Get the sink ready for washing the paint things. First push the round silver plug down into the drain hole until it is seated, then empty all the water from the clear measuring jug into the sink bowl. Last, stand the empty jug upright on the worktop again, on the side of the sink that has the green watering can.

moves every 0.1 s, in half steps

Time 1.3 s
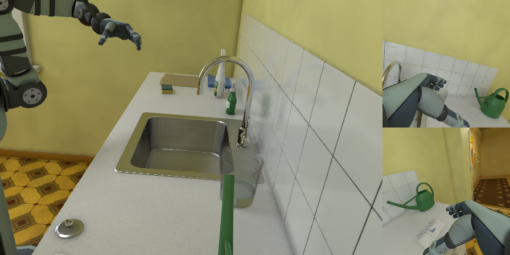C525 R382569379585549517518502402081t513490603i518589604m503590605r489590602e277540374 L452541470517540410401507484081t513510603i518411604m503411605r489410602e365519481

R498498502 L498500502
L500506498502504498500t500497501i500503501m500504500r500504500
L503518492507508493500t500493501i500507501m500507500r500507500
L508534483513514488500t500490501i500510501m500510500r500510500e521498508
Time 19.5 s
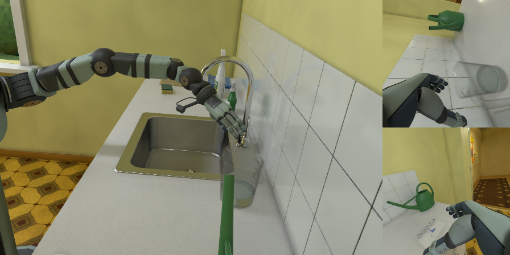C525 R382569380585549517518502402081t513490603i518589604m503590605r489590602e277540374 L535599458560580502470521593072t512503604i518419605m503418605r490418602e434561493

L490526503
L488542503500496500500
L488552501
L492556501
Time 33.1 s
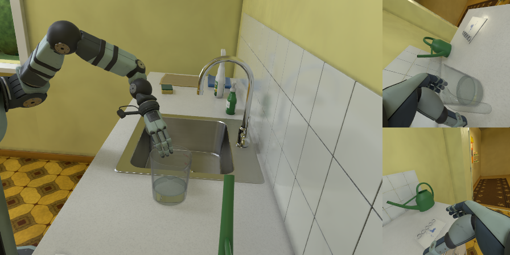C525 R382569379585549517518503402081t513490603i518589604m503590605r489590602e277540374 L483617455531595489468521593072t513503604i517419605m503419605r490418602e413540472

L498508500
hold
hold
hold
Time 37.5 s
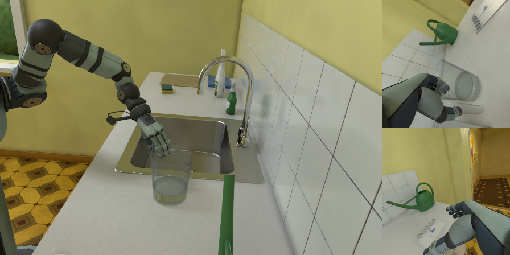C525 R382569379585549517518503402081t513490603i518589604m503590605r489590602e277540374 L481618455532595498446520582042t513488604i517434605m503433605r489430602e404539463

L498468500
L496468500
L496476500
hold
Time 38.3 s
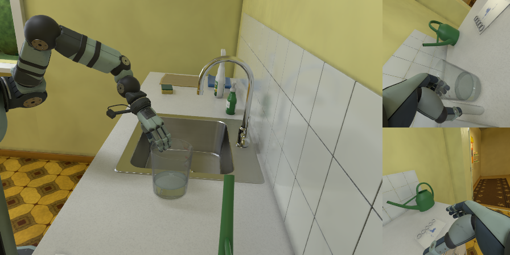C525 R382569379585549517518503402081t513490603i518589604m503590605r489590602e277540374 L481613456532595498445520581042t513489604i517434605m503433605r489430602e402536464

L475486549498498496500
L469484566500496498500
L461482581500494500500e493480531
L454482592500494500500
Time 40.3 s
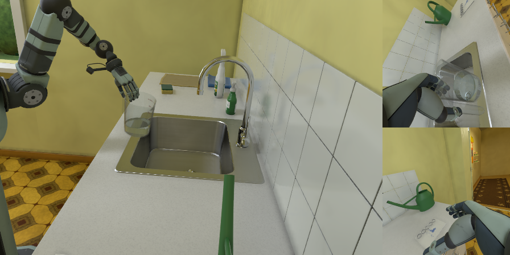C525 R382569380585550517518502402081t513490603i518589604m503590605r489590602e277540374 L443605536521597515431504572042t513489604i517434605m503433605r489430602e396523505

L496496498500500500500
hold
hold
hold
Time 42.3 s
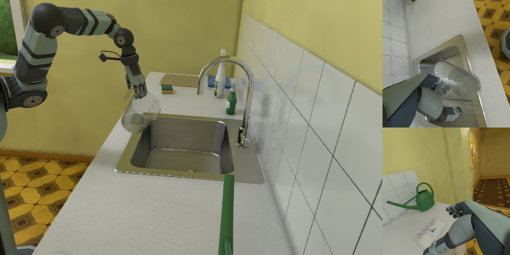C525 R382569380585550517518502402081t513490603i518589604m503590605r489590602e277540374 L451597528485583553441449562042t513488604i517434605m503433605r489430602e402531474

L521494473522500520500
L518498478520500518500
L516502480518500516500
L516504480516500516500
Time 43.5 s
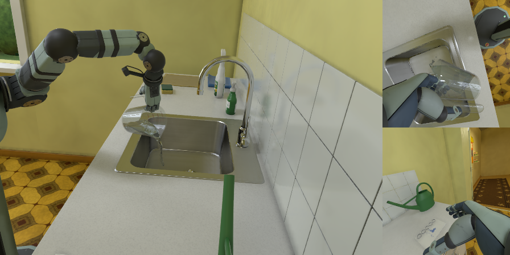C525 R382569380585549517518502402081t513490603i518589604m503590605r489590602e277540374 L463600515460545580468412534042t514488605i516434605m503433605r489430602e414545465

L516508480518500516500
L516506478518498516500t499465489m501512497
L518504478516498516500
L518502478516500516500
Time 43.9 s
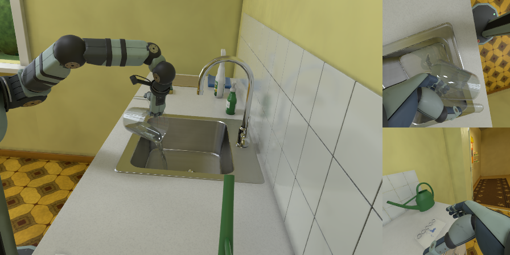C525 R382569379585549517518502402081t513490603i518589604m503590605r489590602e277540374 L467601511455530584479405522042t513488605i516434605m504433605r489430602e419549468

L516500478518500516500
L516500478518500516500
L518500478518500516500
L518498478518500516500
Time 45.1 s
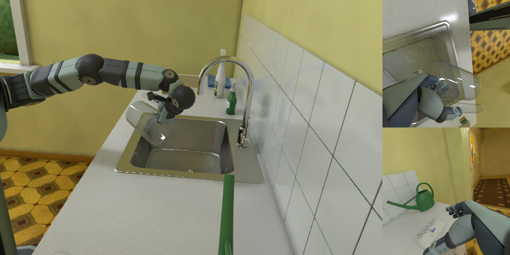C525 R382569380585549517518502402081t513490603i518589604m503590605r489590602e277540374 L475601502452499588501400499042t513488605i516434605m504433605r489430602e430562474

hold
hold
hold
L496498500
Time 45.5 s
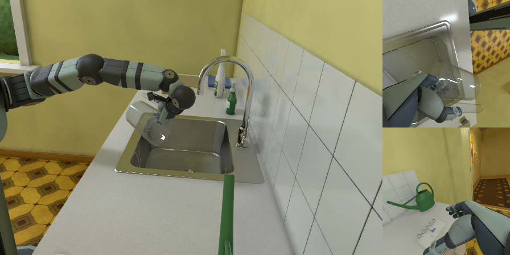C525 R382569380585549517518502402081t513490603i518589604m503590605r489590602e277540374 L475601502452499588501400499042t513488605i516434605m504433605r489430602e430562474

hold
hold
hold
hold
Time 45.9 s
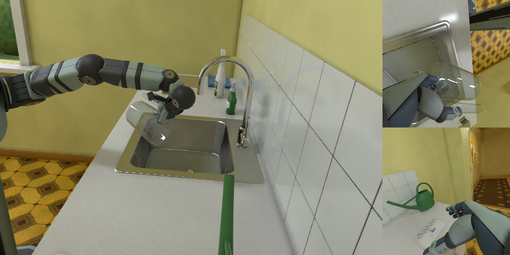C525 R382569380585549517518502402081t513490603i518589604m503590605r489590602e277540374 L475601502452499588501400499042t513488605i516434605m504433605r489430602e430562475

hold
hold
hold
hold
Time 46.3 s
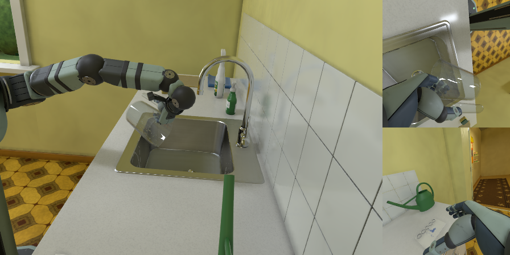C525 R382569380585549517518502402081t513490603i518589604m503590605r489590602e277540374 L475601502452499588501400499042t513488605i516434605m504433605r489430602e430562475

hold
hold
hold
hold
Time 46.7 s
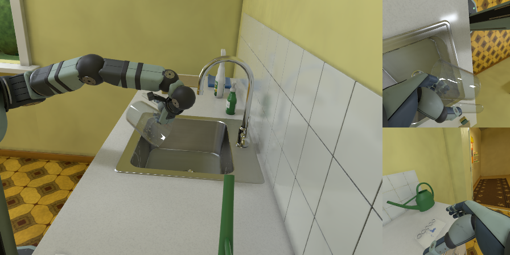C525 R382569380585549517518502402081t513490603i518589604m503590605r489590602e277540374 L475601502452499588501400499042t513488605i516434605m504433605r489430602e430562475

hold
hold
hold
hold
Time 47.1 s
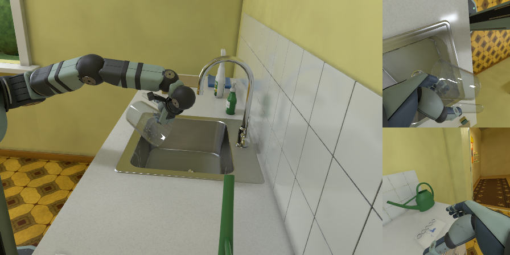C525 R382569380585549517518502402081t513490603i518589604m503590605r489590602e277540374 L475601502452499588501400499042t513488605i516434605m504433605r489430602e430562475

hold
hold
hold
hold
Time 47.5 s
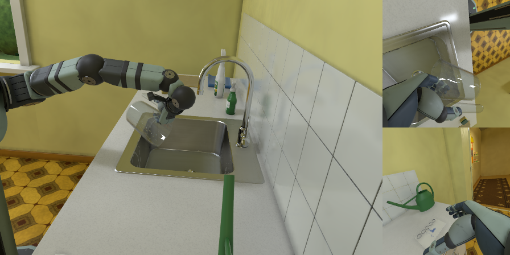C525 R382569380585549517518502402081t513490603i518589604m503590605r489590602e277540374 L475601502452499588501400499042t513488605i516434605m504433605r489430602e430562475

hold
hold
hold
hold
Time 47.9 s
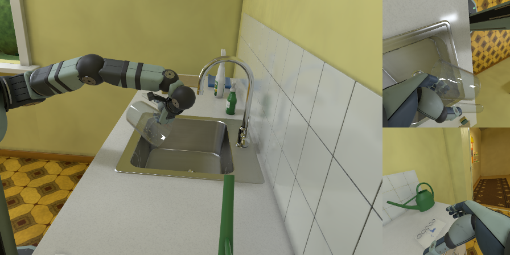C525 R382569380585549517518502402081t513490603i518589604m503590605r489590602e277540374 L475601502452499588501400499042t513488605i516434605m504433605r489430602e430562475

hold
hold
L491496509496500496500
L482496518491500491500t499465488i501520496m500512497r501506500
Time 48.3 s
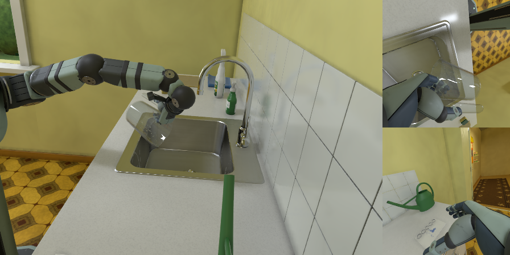C525 R382569379585550517518502402081t513490603i518589604m503590605r489590602e277540374 L475601503452500588500400500042t513488605i516434605m504433605r489430602e430561474

L473496527484500484500
L466494534477500476500
L460492537473500475500
L460492537471502473500
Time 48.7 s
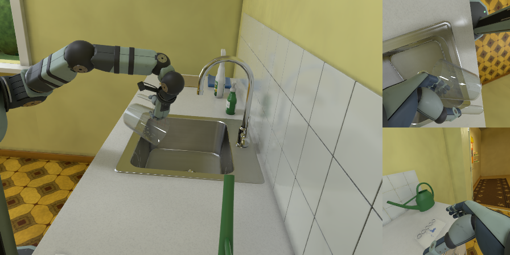C525 R382569380585549517518502402081t513490603i518589604m503590605r489590602e277540374 L469601509453521586485402515042t511488604i518435605m504433605r490429602e422552471

L462490537473502473500
L464484536473500473500
L466480536473500473500t503464488r500506499
L466480536473500473500
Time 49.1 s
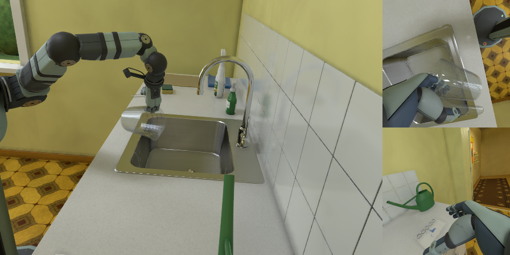C525 R382569379585549517518503402081t513490603i518589604m503590605r489590602e277540374 L462599516460546579467412535042t511489604i518435605m504433605r490429602e414546465

L466480536473500475500
L468480534473500475500
L468484534473500473500
L468490534473500473500
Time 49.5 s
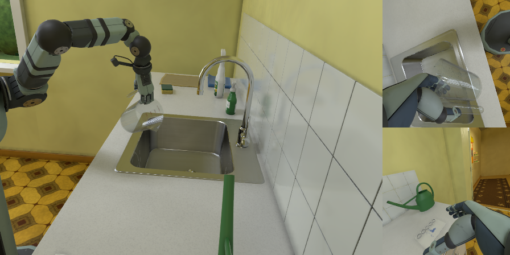C525 R382569380585549517518502402081t513490603i518589604m503590605r489590602e277540374 L456597523471568567451429551042t511488604i518435605m504433605r490429602e407538467

L467494532473502475500
L469498532473502475500
L471502529471500473500t504464488
L473506527471500473500
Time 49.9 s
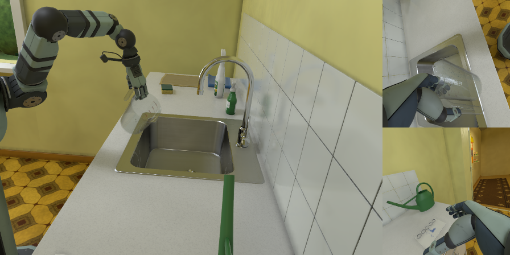C525 R382569379585549517518503402081t513490603i518589604m503590605r489590602e277540374 L450597528486585552440452563042t511489604i518435605m504433605r490430602e403531474

L476506519473500473500
L483508506473502475500e487478546
L498510480471506475500e490484537
L513514456471508475500
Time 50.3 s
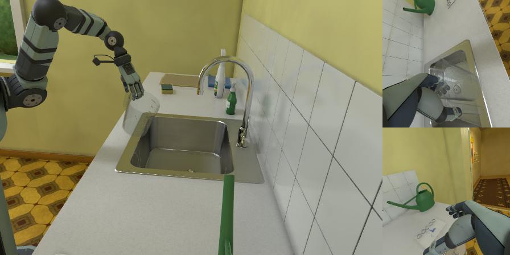C525 R382569380585549517518502402081t513490603i518589604m503590605r489590602e277540374 L448600528504594533434478572042t512488604i518435605m504433605r490430602e400526484

L530518430471508477500
L540520413473510477500e488490517
L545520404475512479500e493494511
L545516402478512480500
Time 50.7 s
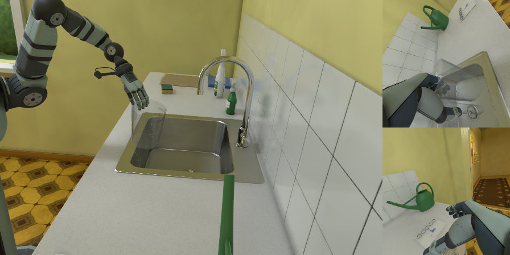C525 R382569379585549517518503402081t513490603i518589604m503590605r489590602e277540374 L457604511521597514438503578042t512489604i518435605m504433605r490430602e398525487

L545514402480512484500
L547510400485512488500
L549506400489512491500
L551502400491512493500
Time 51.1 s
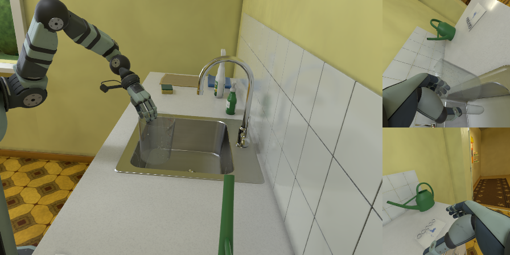C525 R382569380585549517518502402081t513490603i518589604m503590605r489590602e277540374 L468607490530595501445516582042t512489604i518435605m504433605r490430602e402527482

L551500400496510496500
L551498400498510498500e516530450
L551498398498510498500t504464488
L551498398498512498500
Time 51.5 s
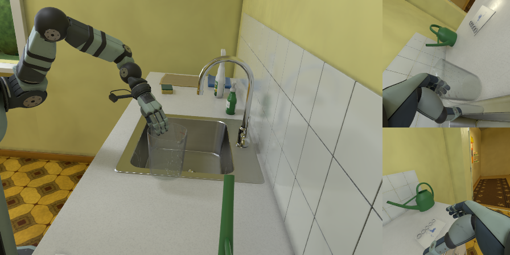C525 R382569379585549517518502402081t513490603i518589604m503590605r489590602e277540374 L479608468531595497451518585042t513489604i518435605m504434605r490430602e405533473

L549498400498512498500
L549498402498510498500
L546502408498510498500
L539508419500508498500
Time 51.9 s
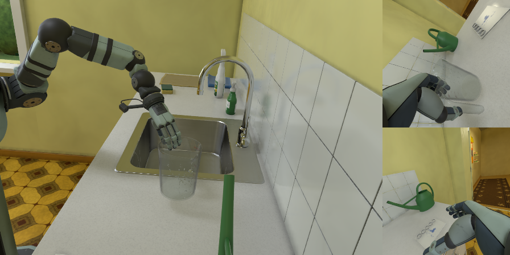C525 R382569379585549517518502402081t513490603i518589604m503590605r489590602e277540374 L490608448531595494458519589042t514489604i518434605m504434605r490430602e409539468

L525526451
L510540479498502498500
L502538498
L498526502
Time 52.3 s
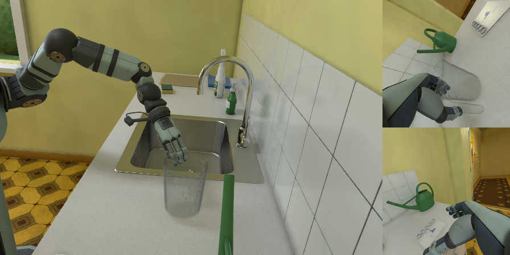C525 R382569379585549517518502402081t513490603i518589604m503590605r489590602e276540375 L494615441531595494460519590042t514489604i518434605m504434605r490430602e413545465

L496518502
L496516500
L496510500
hold
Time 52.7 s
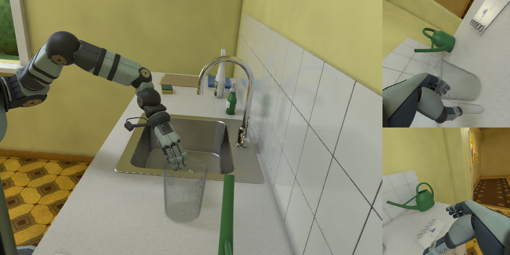C525 R382569379585549517518502402081t513490603i518589604m503590605r489590602e277540374 L494619441531595493460519590042t514489604i518434605m504434605r490430602e414546465

hold
hold
L500500502t501472493i500515497m500508498r500504500
L500498502t500490499i500505500m500503500r500501500
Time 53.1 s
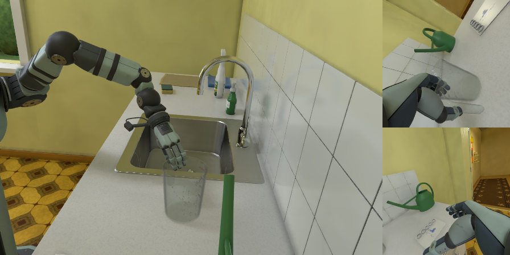C525 R382569379585549517518502402081t513490603i518589604m503590605r489590602e277540374 L494619441531595493460519590042t514489604i518434605m504434605r490430602e414546465

Lt500501500i500499500m500499500r500499500
hold
Li500499500m500499500r500499500
L496498502t500500499i500499500m500499500r500499500
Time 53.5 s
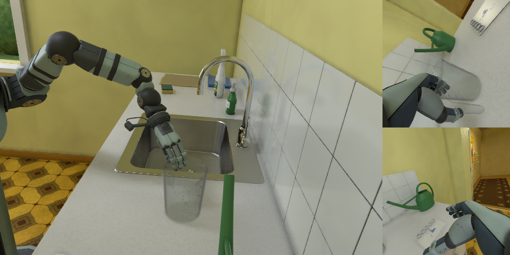C525 R382569379585549517518503402081t513490603i518589604m503590605r489590602e277540374 L494619441531595493460519590046t514491604i518432605m504432605r490429602e414546465

L496496502t500502500i500497500m500497500r500497500
L498494500t500507500i500493500m500493500r500493500
L498492500t499508500i500490500m500491500r500491500
L498490500t499508500i500490500m500490500r500491500
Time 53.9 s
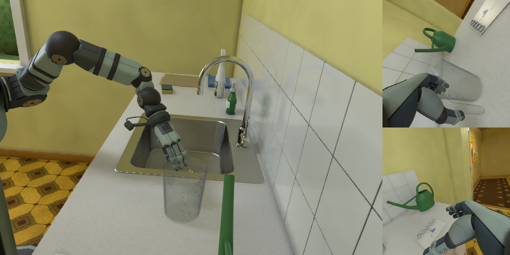C525 R382569379585549517518502402081t513490603i518589604m503590605r489590602e277540374 L494618441531595493460519590059t514497604i518425605m504425605r490422602e414546465

L498480502t499507500i500491500m500491500r500493500
L498470502i500496500r500494500
L498452500m500498500r500497500e490488501
L494440503i500501500m500501500r500499500
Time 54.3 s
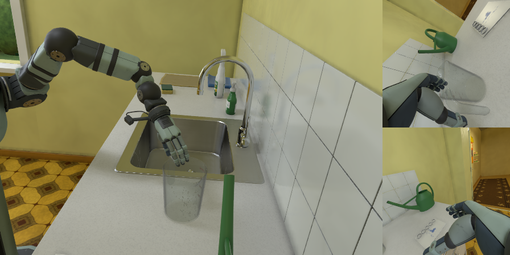C525 R382569379585549517518502402081t513490603i518589604m503590605r489590602e277540374 L494612441531595493460519590074t513503604i518418606m503417606r490414602e413544466

L481434508500500496500r500502500
L460438519497502492500
L435456532492502487500r500503500
L416476542490502483500t500499500
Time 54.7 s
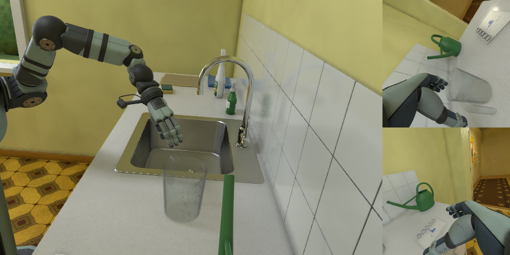C525 R382569379585549517518503402081t513490603i518589604m503590605r489590602e277540374 L487600444536593490462524589073t513504604i518418606m503418606r490416602e404536467

L408490545490502481500
L412492542492502483500
L424494539492502487500
L439496531493502489500
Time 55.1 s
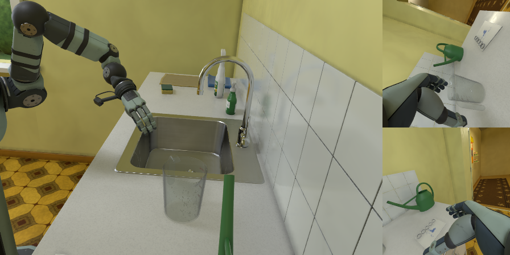C525 R382569379585549517518503402081t513490603i518589604m503590605r489590602e277540374 L469598452547587483467535588072t513503604i518418606m503418606r490418602e393528469

L456498523495502493500e485490512
L472498515497500494500
L485498508
hold
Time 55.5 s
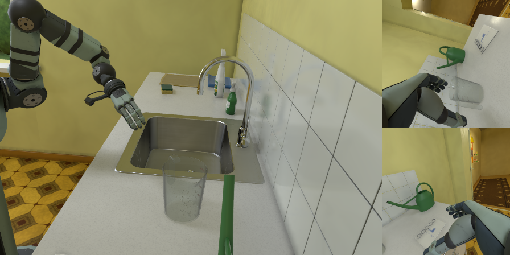C525 R382569379585549517518503402081t513490603i518589604m503590605r489590602e277540374 L463598455552584481469539587072t513503604i518418606m503418606r490418602e390526471

hold
hold
hold
hold
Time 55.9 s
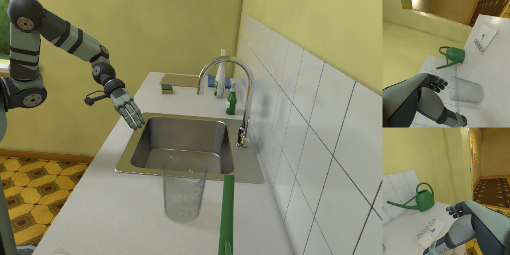C525 R382569379585549517518502402081t513490603i518589604m503590605r489590602e277540374 L463598455551584481469539587072t513503604i518418606m503418606r490418602e390526471

L500500502
hold
hold
L498500502
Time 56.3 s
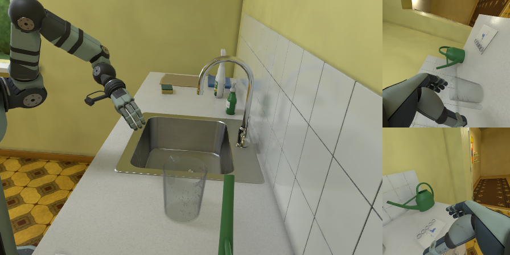C525 R382569379585549517518502402081t513490603i518589604m503590605r489590602e277540374 L463598455551584481469539587072t513503604i518418606m503418606r490418602e390527471

hold
hold
hold
hold
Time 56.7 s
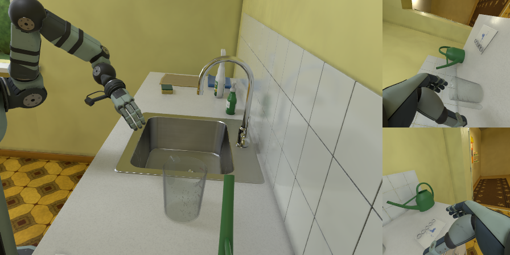C525 R382569379585549517518502402081t513490603i518589604m503590605r489590602e277540374 L463598455551584481469539587072t513503604i518418606m503418606r490418602e390527471

hold
hold
hold
hold
